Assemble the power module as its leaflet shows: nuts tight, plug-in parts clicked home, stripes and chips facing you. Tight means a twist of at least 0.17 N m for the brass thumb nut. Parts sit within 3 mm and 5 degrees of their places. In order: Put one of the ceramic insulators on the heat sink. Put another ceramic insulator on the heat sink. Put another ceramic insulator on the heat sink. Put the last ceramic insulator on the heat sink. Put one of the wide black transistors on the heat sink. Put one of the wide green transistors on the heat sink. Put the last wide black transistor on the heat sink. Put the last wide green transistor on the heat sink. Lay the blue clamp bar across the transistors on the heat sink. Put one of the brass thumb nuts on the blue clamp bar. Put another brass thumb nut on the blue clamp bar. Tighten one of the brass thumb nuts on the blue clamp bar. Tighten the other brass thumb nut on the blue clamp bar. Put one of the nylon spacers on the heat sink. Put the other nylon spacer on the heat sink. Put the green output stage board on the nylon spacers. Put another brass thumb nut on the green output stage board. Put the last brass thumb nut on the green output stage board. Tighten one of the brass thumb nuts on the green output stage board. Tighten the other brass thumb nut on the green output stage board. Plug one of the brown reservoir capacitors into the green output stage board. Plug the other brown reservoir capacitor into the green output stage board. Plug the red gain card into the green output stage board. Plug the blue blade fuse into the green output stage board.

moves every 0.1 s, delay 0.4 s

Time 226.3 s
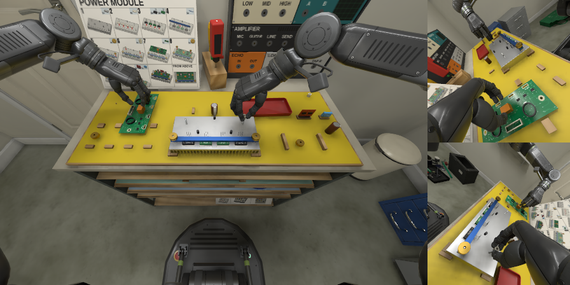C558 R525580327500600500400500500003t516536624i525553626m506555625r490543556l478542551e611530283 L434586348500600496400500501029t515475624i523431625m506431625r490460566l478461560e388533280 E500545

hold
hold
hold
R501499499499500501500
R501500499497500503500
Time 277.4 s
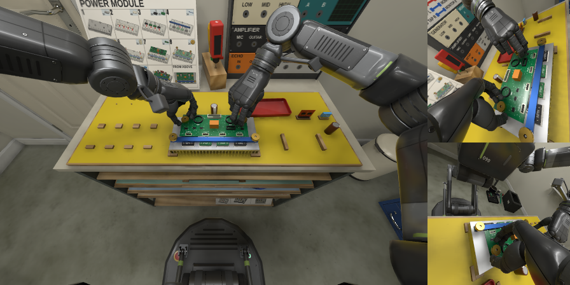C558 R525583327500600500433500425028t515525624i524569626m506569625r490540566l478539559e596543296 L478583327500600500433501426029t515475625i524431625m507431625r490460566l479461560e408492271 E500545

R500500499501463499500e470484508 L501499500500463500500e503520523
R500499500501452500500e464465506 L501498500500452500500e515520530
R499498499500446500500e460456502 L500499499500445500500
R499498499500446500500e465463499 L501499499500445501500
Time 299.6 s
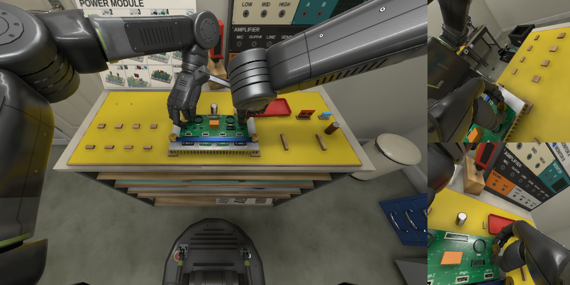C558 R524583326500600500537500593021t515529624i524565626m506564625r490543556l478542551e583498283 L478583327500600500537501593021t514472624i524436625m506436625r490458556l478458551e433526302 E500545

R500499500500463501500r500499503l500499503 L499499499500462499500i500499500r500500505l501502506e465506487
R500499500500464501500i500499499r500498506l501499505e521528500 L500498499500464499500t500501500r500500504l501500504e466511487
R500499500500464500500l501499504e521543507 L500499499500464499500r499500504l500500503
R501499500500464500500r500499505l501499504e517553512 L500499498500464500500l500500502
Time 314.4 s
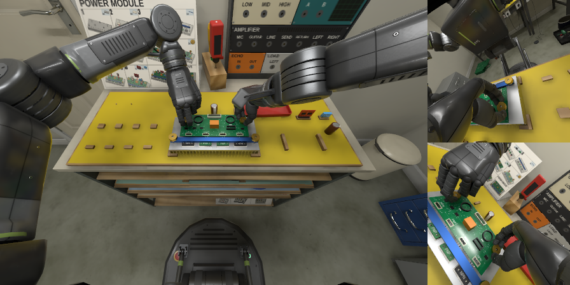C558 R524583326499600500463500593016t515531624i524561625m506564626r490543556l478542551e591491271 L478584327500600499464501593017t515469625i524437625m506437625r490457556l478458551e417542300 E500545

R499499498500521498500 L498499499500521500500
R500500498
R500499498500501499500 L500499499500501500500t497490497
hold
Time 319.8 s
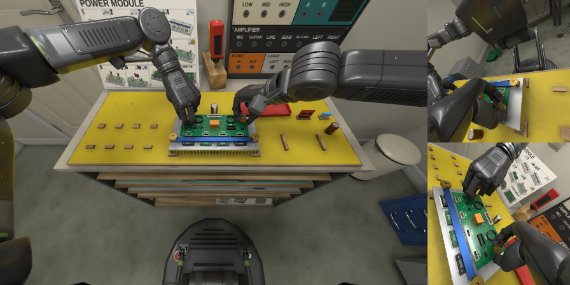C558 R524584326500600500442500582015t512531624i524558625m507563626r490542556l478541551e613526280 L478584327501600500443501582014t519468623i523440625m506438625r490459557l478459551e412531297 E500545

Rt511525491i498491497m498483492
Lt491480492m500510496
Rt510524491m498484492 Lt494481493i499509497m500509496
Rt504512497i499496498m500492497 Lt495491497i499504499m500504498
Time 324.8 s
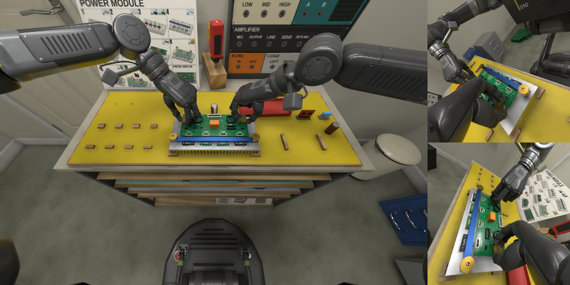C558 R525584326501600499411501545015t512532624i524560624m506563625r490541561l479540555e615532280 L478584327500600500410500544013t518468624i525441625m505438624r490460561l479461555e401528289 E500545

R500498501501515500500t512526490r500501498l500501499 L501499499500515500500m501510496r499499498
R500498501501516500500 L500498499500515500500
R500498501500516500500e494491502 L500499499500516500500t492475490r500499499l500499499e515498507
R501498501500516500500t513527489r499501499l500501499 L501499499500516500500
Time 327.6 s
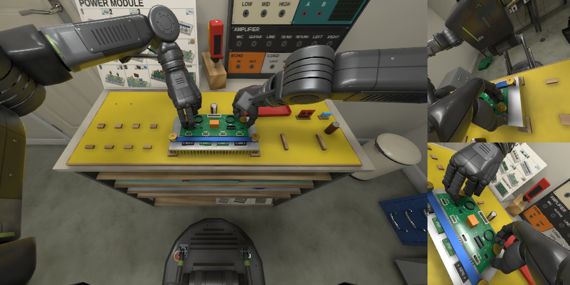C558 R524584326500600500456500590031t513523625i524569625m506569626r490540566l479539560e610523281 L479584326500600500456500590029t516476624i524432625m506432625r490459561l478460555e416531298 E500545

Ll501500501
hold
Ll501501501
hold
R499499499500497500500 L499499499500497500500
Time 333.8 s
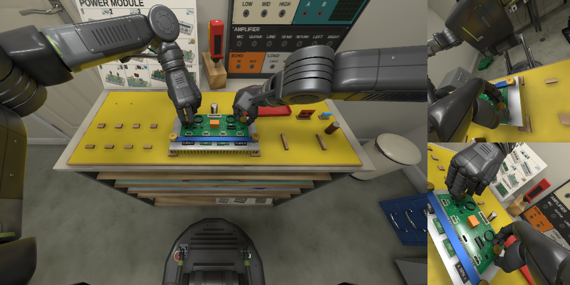C558 R524584326500600500456500590021t508528624i526560625m508568626r490543556l478542551e610521281 L479584327500600500456500590018t523469623i523437625m505436625r490457556l478459551e416531298 E500545

Rt502501500i500499500r500498503 Lt500499500r500501505l501500502
Ri500499500r500499503l501499503 Lr500501503
R500498499 Lr500500502
Rr500501502l500500502 Ll500500502
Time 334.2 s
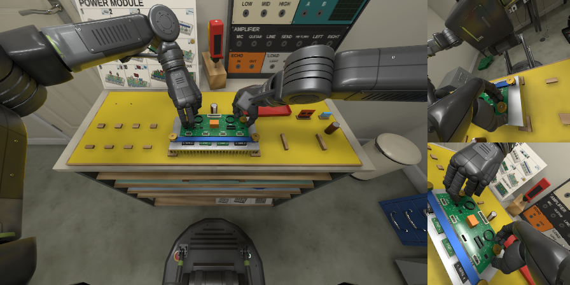C558 R524584326500600500456500590031t513524625i524570625m507570626r490541561l478540555e610521281 L479584327500600500456500590030t515476624i523431626m506431626r490459561l478461556e416531298 E500545

hold
Ll500500502
hold
hold
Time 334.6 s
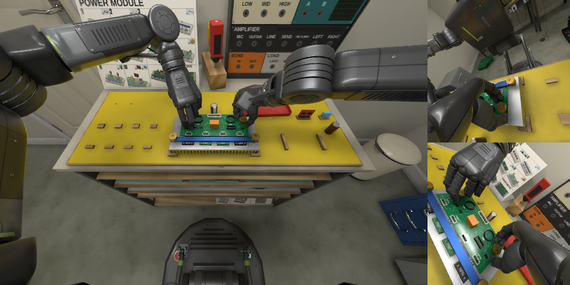C558 R524584326500600500456500590029t515525625i524569625m507569626r490540565l479539559e610521281 L479584327500600500456500590029t515475624i523431626m506431625r490460566l479461557e416531298 E500545

L499498499500483500500e487495493
L499498499500466500500
L499498498500459500500
L499499498500459499500e468495481
L500498499500458499500
L500497499500461499500e473489478
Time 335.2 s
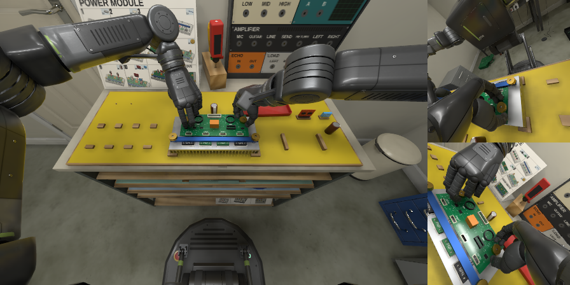C558 R524584326500600500456500590029t515525624i524569625m507569626r490540566l478539560e610521280 L479584327500600500454500589029t515475624i523431626m506431625r490460566l478461560e414530297 E500545

L500498498500475499500
hold
hold
L500499500
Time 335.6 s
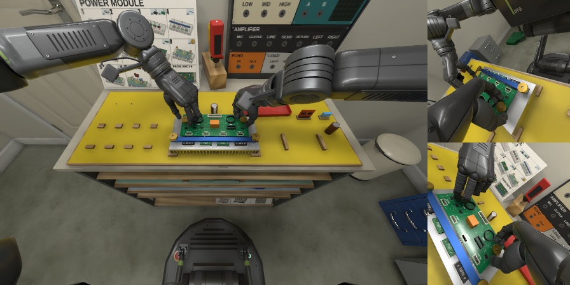C558 R524584326500600500456500590029t515525624i524569625m507569626r490540566l478539560e610521281 L479584327500600500413500549029t515475624i523431626m506431625r490460566l478461560e401528289 E500545

Lt500498500i500504500m500502500
L500500499t500496500i500506500m500504500
L501501499t500496500m500504500
Lt500496500i500506499m500504500
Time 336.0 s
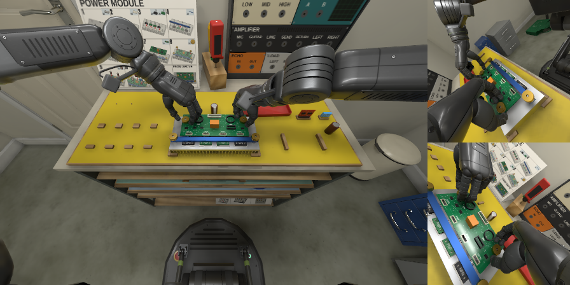C558 R524584327500600500456500590029t515525624i524569625m507569626r490540566l478539560e610521281 L479583327501600500402501521029t515475624i523431626m506432625r490460566l478461560e397526286 E500545

Lt500496500i500506499m500504500
L500499499501501501500t500501500i500501500m500504500
Lt500495499i500502499m500502499
L499499499500502500500t501485495i499507497m500506497r500500497l501500498
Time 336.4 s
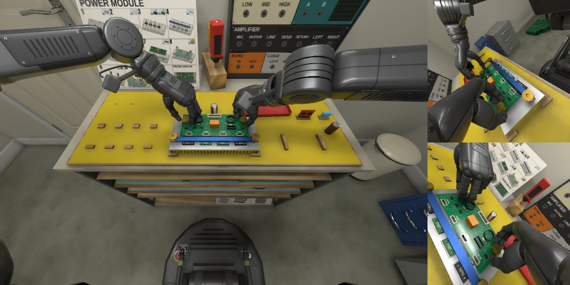C558 R524584327500600500456500590029t515525624i524569625m507569626r490540566l478539560e610521281 L479584327501600500402501521022t515472624i523436626m506435625r490460566l478461560e397526286 E500545

L499499500500503500500t502480494i498510497m500507497
L500499499500507500500m499508497r500500497l501499497
L500499499500512500500i498510497r500500497l501500497
L500499499500515500500t501483495r500500497l501500498e511503509
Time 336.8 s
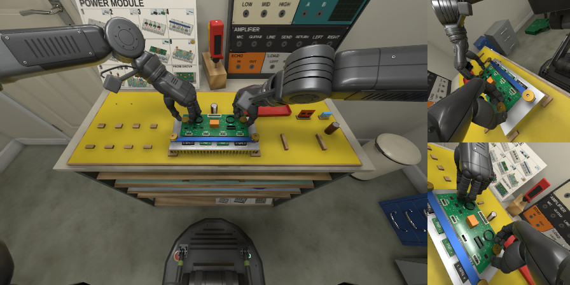C558 R524584327500600500456500590029t515525624i524569625m507569626r490540566l478539560e610521281 L479584327500600501403500522020t515472624i524438626m506437625r490460566l478461560e397526286 E500545

L500499499500515500500r500500497l500500498
L500499499500515500500t499483495r500500497l500500498
L500499499500515500500t498482494m501508497l500500498
L500499499500515500500t497480493i498512496m501509496r500499497l500499498
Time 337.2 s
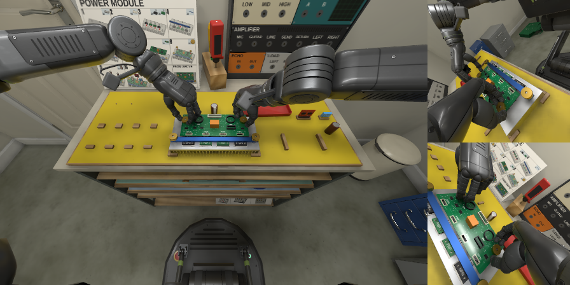C558 R524584327500600500456500590029t515525624i524569625m507569626r490540566l478539560e610521281 L479584327500600500405500532016t516469624i523439625m505438625r490460563l479460556e399528288 E500545

L500499499500515500500t497477491i498513495m500511495l500499498
L500499499500515500500t497476491e513502508
L500499499500515500500i498513495r500499498l500499499
L500498499500515500500t495477491
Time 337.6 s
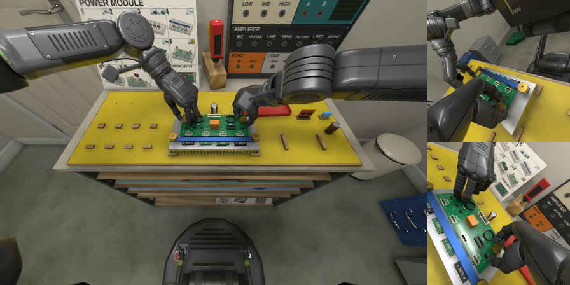C558 R524584326500600500456500590029t515525624i524569625m507569626r490540566l478539560e610521280 L479584327500600500415500552015t519469624i524439625m505438625r490460559l479461554e403529291 E500545

L500499499500516500500
L500499499500516500500t492477491m501509496r499498499
L500498499500515500500e515499507
Re498497500 L500498500501515500500t490478491l500499500
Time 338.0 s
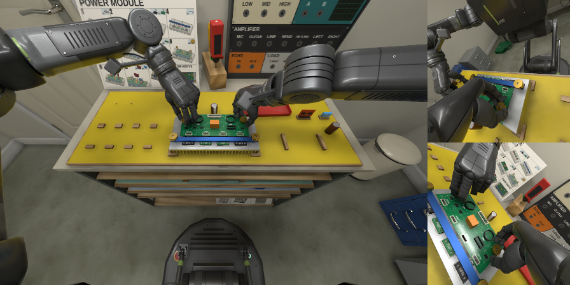C558 R524584326500600500456500590029t515525624i524569625m507569626r490540566l478539560e610521280 L479584327501600500428501569014t520468624i523439625m505439624r490459557l478459552e408530294 E500545

L501499500501514501500
L501499500500509500500t488479491m500511495
L501499500500504500500
Lt486479491
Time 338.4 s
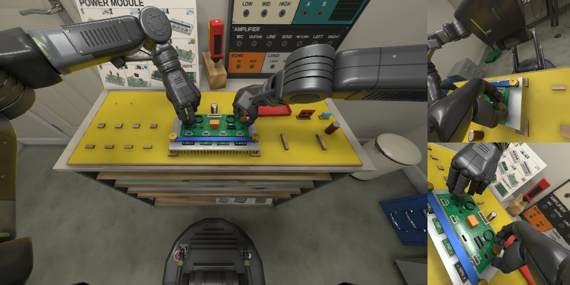C558 R524583326500600500456500590029t515525624i524569625m507569626r490540566l478539560e610521280 L479584326501600499445501583012t522467624i523440625m505439624r490457556l478459551e413531297 E500545

hold
Lt494485494i499508497m501508496
Lt496495498i500503499m500503499
L501498500t500501500i500499500m500499500
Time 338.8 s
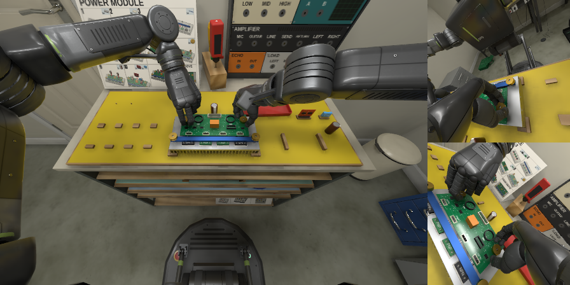C558 R524583326500600500456500590029t515525624i524569625m507569626r490540566l478539560e610520280 L478584327501600499456501590011t523466623i523440625m505439624r490457556l478458551e416531298 E500545

Lt499501500i499499500m500498500
Lt498502500i499498500m500498500
Lt498502500i500498500m500498500
Lt497505500i500495500m500495500r500501501l500501501
Lt493507501i500494500m501494501r500501502l500500503
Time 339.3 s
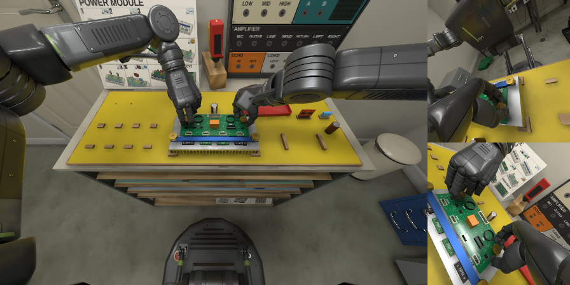C558 R524583326500600500456500590029t515525624i524569625m507569626r490540566l478539560e610520280 L479584327500600500456501590013t524467623i524439625m505439624r490457556l478458551e416531298 E500545

Lt491507501m501496501r500501505l500501504
Lt494503501r501503505l501502506
Lm501500500r500502506l501502503
Lr500501505l501500502
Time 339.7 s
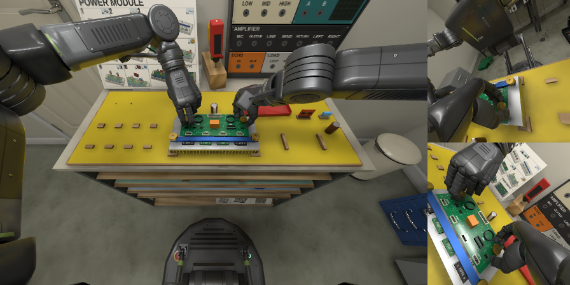C558 R524583326500600500456500590029t515525624i524569625m507569626r490540566l478539560e610520280 L479583327500600500456500590020t523470623i524436625m505435624r490457556l478458551e416531298 E500545

Ll500500502
Lr500500502
hold
Lr500500501l501501501
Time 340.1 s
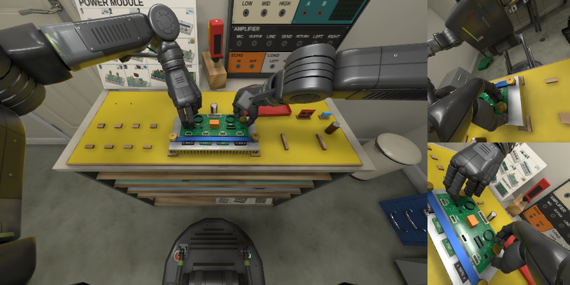C558 R524583326500600500456500590029t515525624i524569625m507569626r490540566l478539560e610520280 L479583327500600500456500590030t515476625i523431625m506431625r490460562l478460557e416531298 E500545

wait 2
R499493499 L500493498
R501486499500499500500 L500488499500499500500
R510477499500492500500 L504480503500496500500
R521474498500483500500 L510477508500493500500
R532479499500475500500 L520480516500487500500e519491504
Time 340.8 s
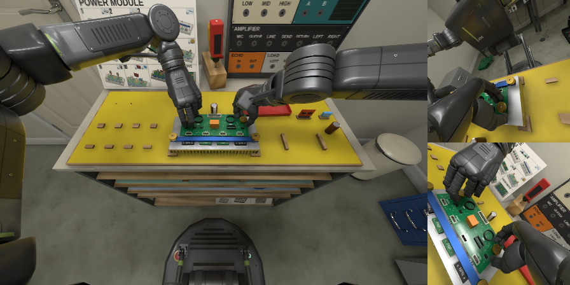C558 R524583326500600500456500590029t515525624i524569625m507569626r490540566l478539560e610520280 L479583327500600500456500590030t515475625i523431625m506431625r490460566l479461560e416531298 E500545

R538488499500470500500 L527487522500482500500
R541495499500467500500 L530494525500480500500
R541498499500465500500 L530500526500479500500e525510509
R543499499500464500500 L529505526501478500500e523514509
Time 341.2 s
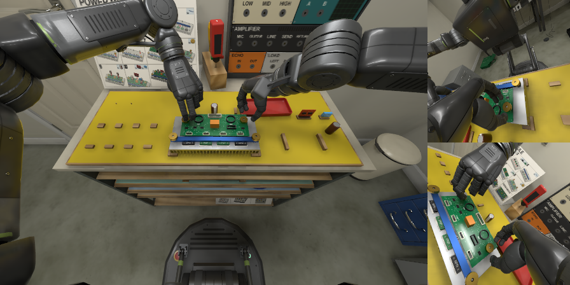C558 R529576326500600500446501584029t515525624i524569625m506569626r490540566l478539560e615520275 L481577328501600500452500588030t515475625i523431625m506431625r490460566l479461560e418528298 E500545

R545499498500462500500 L527514524501480500500e520520508
R546498498500460500500 L521520518501484500500
R548499498500459499500 L511523510
R547498498500460499500 L502516503501497499500
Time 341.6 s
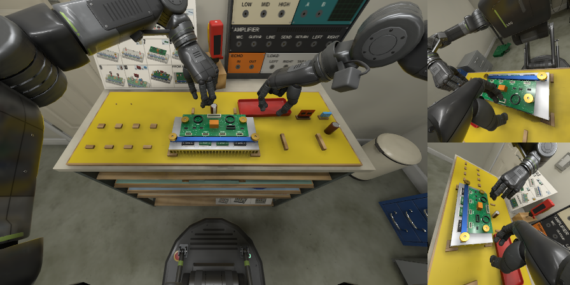C558 R545573326500600500414500552029t515525624i524569625m506569626r490540566l478539560e625530265 L492574339500600499429501571030t515475625i523431625m506431625r490460566l479461560e428528301 E500545

R547499497500459499500 L499508499
R547500498500459499500e488500519
R548501498500460498500e487497519
R545504498499462498500e487495516
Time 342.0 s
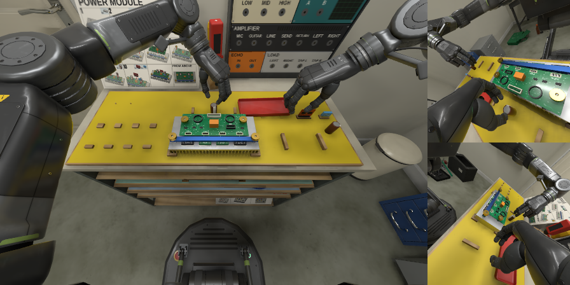C558 R565572326500600500400500499029t515525624i524569625m506569626r490540566l478539560e627536264 L501581347500600499415500553030t515475625i523431625m506431625r490460566l479461560e434535304 E500545

R538512499499467498500e487486514
R532517499500472498500e488476510
R522518499500481498500e490481507
R511519498500490498500e495496505
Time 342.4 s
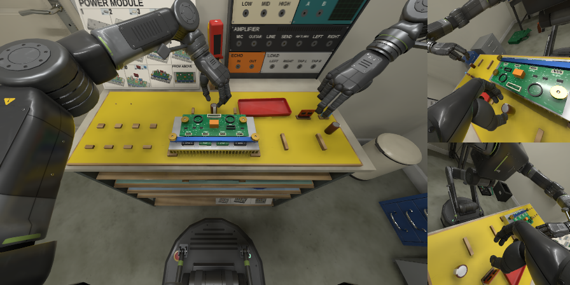C558 R586573326499600501417500444029t515525624i524569625m506569626r490540566l478539560e624537270 L502583347501600500415500553030t515475625i523431625m506431625r490460566l479461560e434536304 E500545

R503514499
R500507499
hold
hold
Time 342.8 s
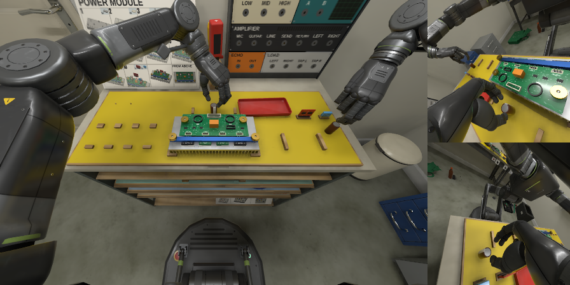C558 R599579325499600500445500416029t515525624i524569625m506569626r490540566l478539560e620530273 L501583347501600500415500553030t515475625i523431625m506431625r490460566l479461560e433536304 E500545

hold
hold
hold
R499497498 L498499499
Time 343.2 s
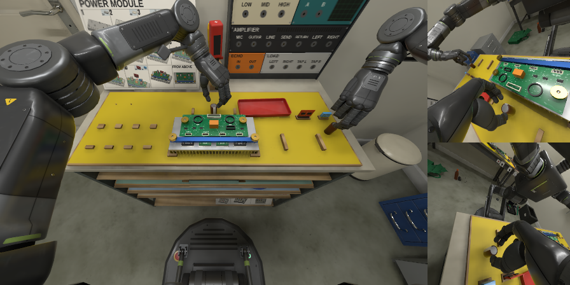C558 R600584325500600500448500414029t515525624i524569625m506569626r490540566l478539560e620531273 L501584347501600500415500553030t515475625i523431625m506431625r490460566l479461560e433536304 E500545

hold
hold
hold
L499505498500499500500t500504500i500496500m500496500
L499511498
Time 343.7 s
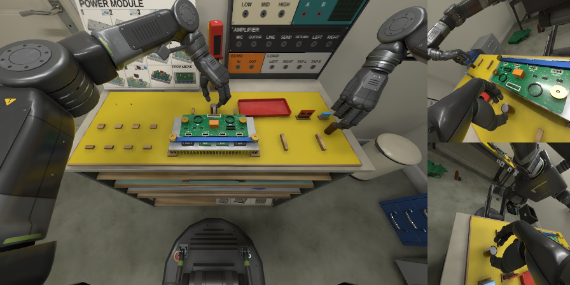C558 R600584325500600500448500415029t515525624i524569625m506569626r490540566l478539560e620531273 L501584347501600500415500553030t515475625i523431625m506431625r490460566l479461560e433536304 E500545

L499514498500499500500
L499512499
L499509499
L499505499
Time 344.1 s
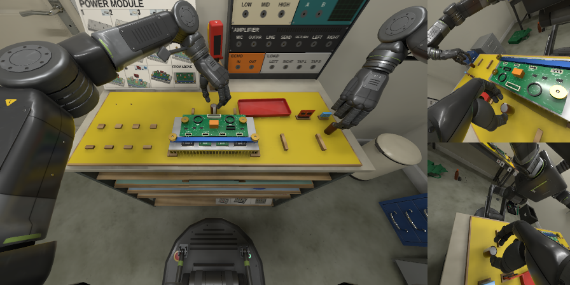C558 R600584325500600500448500415029t515525624i524569625m506569626r490540566l478539560e620531273 L501585347501600500415500552031t515476625i523430625m506430625r490460566l479461560e433537304 E500545

hold
hold
hold
Rt500496500i500504500m500504500 Lt500493500i500504500m500505500
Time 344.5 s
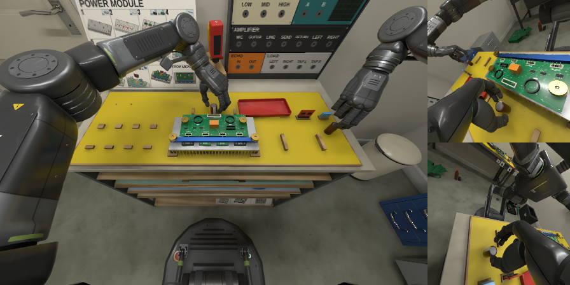C558 R600584325500600500448500415029t515525624i524569625m506569626r490540566l478539560e620531273 L501590347500600500414500551037t515479625i523427625m506427625r490460566l479461560e432540304 E500545

hold
Lt500494500i500504500m500505500
Lt500495500i500504500m500505500
Lt500495500i500504500m500505500
Lt500495500i500504500m500505500
Lt500500499i500504500m500501500
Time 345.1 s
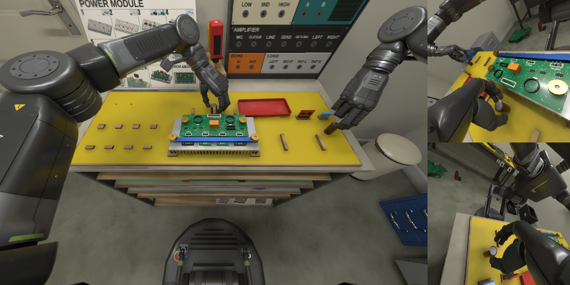C558 R600584325500600500448500415034t515522625i524571625m507572626r490540566l478539560e620531273 L501591347500600500414500551029t515475625i523430625m506431625r490460566l479461560e432540304 E500545

Li500504500
Lt500497499i500499500m500502499
Lt501488497i500502499m500505498r500500499l500500499
Lt501482495i499505498m500508497r500500497l500500497
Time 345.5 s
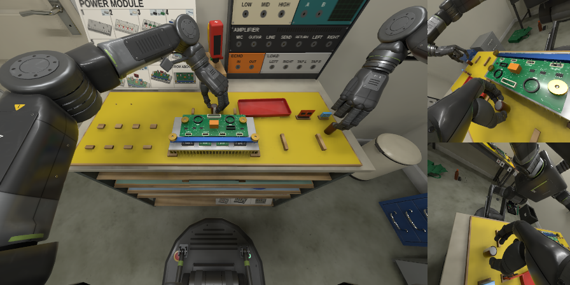C558 R600584325500600500448500415037t515521625i524572625m507573626r490540566l478539560e620531273 L501591347500600500414500551021t515471625i523434625m506435626r490460566l479461560e432540304 E500545

Li499507498l501500497
L499497498t501485496i499507498m499509497r500500497
L499493498t501485496r500500497l501499497
L499488499t501484496i499507498
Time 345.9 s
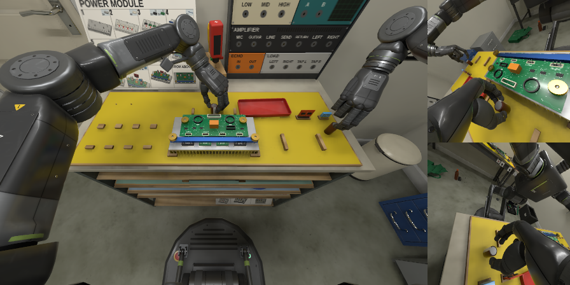C558 R600584325500600500448500415037t515521625i524572625m507573626r490540566l478539560e620531273 L501591347500600500414500551020t515470624i524435625m506436625r490460566l479461559e432540304 E500545

L499484499t501484495i499508498m500509496r500500497
L499475498r500500497l500500498
L497462496500501500500t501483495m500510496l500500498e504479498
L493456490500503500500t501483494r500499497l500500498
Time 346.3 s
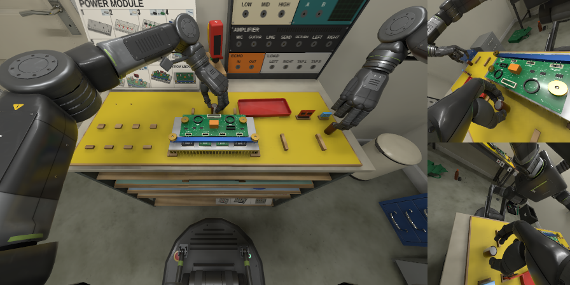C558 R600584325500600500448500415037t515521625i524572625m507573626r490540566l478539560e620531273 L501590347500600500414500551018t516469624i524436625m506436625r490460562l479461556e432540304 E500545

L486456481500507500500t501482494l500499498
L479469471500511500500i498508497
L473487463500514500500t502481493i498509497m499511495r500499499l500499499e469494491
R498499500 L474507465500514500500t502479493i498510497e470501492
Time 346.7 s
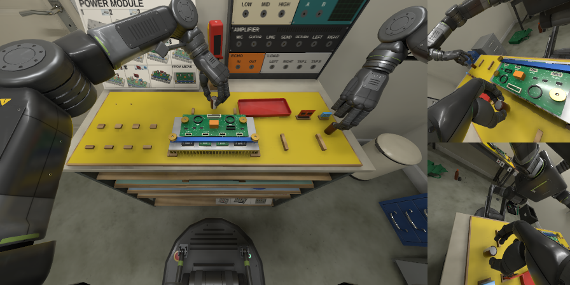C558 R600583325500600500448500415037t515521624i524572625m507573626r490540566l478539560e620531273 L501580346500600500415500552017t515469624i524436625m506436625r490460559l479460553e432534303 E500545

L481522474499510500500r499498499l500499500
L490526486499505500500
R500499499 L496520494
L499510498500501500500
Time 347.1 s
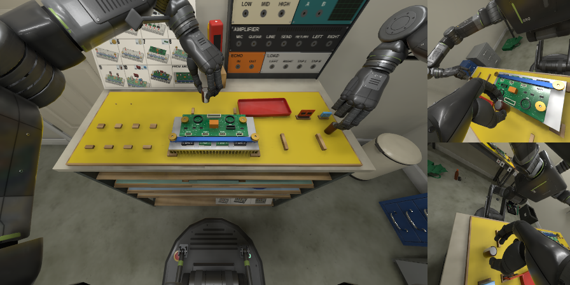C558 R600583325500600500448500415037t515521625i524572625m507573626r490540566l478539560e620531273 L493567336500600501423500564017t515468624i523436625m506436625r490459557l478459551e423528300 E500545

hold
L499500499
hold
hold
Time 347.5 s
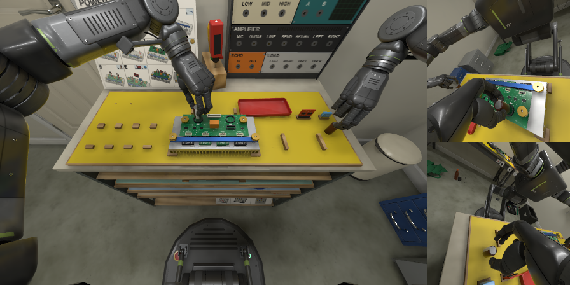C558 R600583325500600500448500415037t515521625i524572625m507573626r490540566l478539560e620531273 L489575329500600500429500571017t516468624i523436625m506437625r490457556l478458551e416532298 E500545

hold
L498500500499499499500
L498500501497499498500
L498500500
L499501499
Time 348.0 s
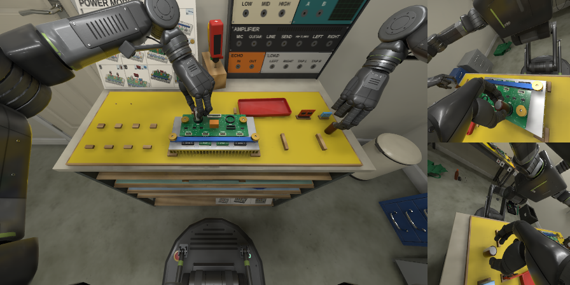C558 R600583325500600500448500415037t515521625i524572625m507573626r490540566l478539560e620531273 L488577329500600500430500571017t516468624i523436625m506437625r490457556l478458551e416533299 E500545

L499502499
L499502499
L499503499t501480493
L499503499
